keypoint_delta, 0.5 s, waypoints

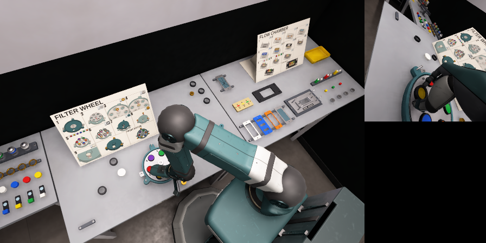R -16 1060 275, 3 100 9, -96 0 29, 25, tips 15 18 124, 15 71 126, 7 45 66. Base. Camera 1943, 8 88 47, 100 -9 0

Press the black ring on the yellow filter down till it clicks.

R500500500505500499495500502t500498500i500507500m500499507 B500500500
